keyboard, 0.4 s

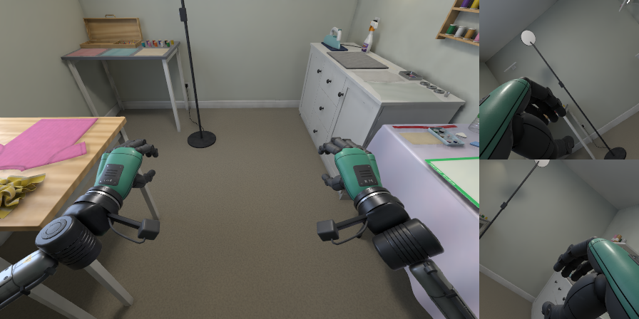R 198 326 368, -8 62 78, -6 -79 62, 44, tips 15 17 124, 21 77 126, 4 76 126, -12 77 122, -27 79 109. L -205 326 370, 7 62 78, -7 79 -62, 28, tips 15 -25 124, 21 -68 125, 4 -68 125, -12 -69 122, -27 -71 109. Base. Head 0 32. Camera 1281, 0 65 76, 100 0 0

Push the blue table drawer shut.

R> x1 B 34 -6 1.1
